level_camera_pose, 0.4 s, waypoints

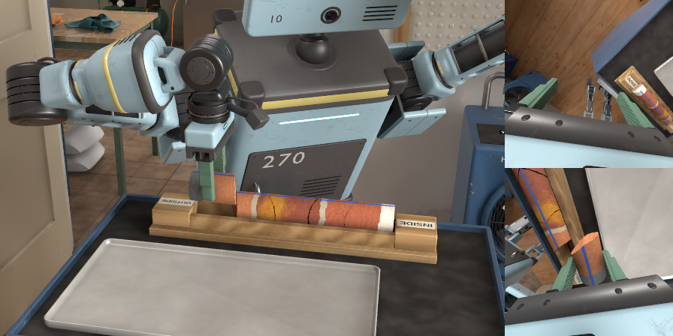R -62 495 1062, 2 100 9, -25 9 -97, 49. L 464 366 1100, 0 100 1, -95 0 -32, 110. Base. Camera 614, 0 40 92, 100 0 0
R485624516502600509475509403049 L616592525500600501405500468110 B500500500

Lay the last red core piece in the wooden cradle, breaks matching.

R484625533500600501480501402039
